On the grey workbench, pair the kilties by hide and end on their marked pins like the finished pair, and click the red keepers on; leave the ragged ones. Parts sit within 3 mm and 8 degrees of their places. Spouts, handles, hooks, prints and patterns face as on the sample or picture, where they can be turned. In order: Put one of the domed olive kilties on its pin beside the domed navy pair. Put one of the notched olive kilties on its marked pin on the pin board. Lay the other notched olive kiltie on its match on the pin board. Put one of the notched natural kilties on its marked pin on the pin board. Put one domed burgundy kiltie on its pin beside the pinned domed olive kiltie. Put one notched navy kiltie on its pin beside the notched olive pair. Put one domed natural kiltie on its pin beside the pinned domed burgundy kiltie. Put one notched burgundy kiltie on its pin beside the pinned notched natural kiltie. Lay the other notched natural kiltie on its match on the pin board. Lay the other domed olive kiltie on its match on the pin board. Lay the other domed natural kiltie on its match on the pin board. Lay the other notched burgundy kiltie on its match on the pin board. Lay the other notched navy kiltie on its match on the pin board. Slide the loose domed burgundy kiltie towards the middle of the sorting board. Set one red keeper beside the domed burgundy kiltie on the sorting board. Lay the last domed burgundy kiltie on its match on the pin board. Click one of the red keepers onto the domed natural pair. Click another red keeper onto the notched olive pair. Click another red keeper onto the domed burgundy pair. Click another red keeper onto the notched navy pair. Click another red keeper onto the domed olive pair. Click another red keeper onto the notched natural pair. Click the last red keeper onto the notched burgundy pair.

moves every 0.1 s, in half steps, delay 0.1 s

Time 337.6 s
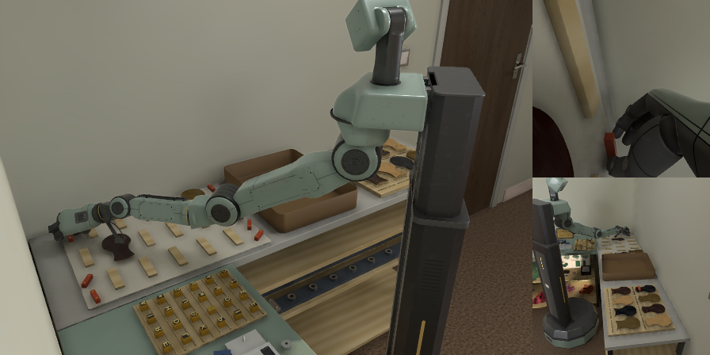C526 R335705576446563556418476448027t518534648i531580650m508580650r487549580e471660540

hold
hold
Rt501502500i500497500m500496500
Rt501504500i500495500m500495500
Ri500495500m500495500
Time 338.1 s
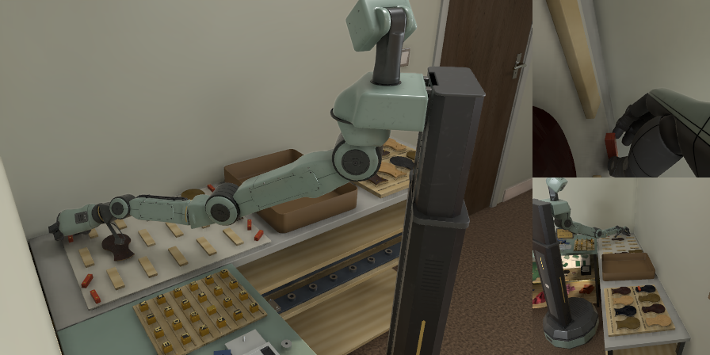C526 R335705576446563556418476448027t518534648i531579650m508579650r487549580e471659540

Rt502503501i500495500m500495500
Rt502503501i500495500m500495500
Rt501504500i500494500m500495500
Rt501506500i500494500m500495500
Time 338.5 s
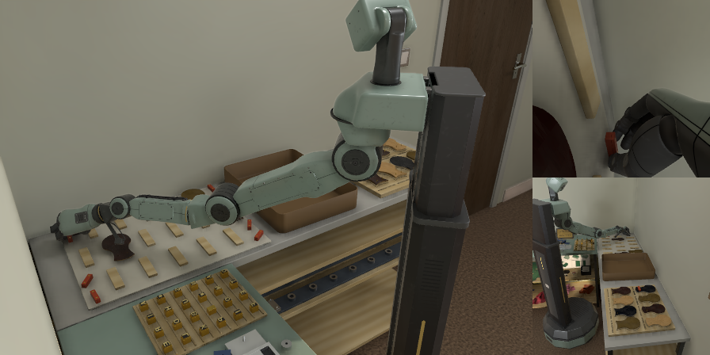C526 R334705576446563556418476448015t519538649i531573650m508572650r487549580e471659540

Rt500501500i500497499m500499500
Rt501505499i499495498m500498499r500500499
Rt501509497i499493498m500496498r500500496
Rt501511497i499493498m500495498
